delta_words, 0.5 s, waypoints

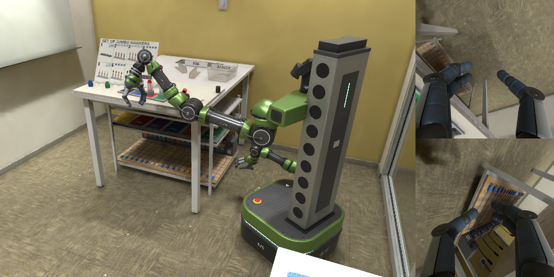R 237 1189 1939, -66 68 32, -75 -61 -26, 24, tips 0 -21 145, 12 19 147, -12 20 147. L -360 600 1585, 0 100 0, -80 0 -60, 44, tips 0 31 145, 12 -30 146, -12 -30 146. Base. Camera 1437, 1 45 89, 100 -2 0

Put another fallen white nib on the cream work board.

R right 80 down 95 away 9 tipnear 20 cw 28 tipright 4 close 1t500500500i500500500m500500500 L right 0 close 1t500500500i500501500m500500500 B500500500
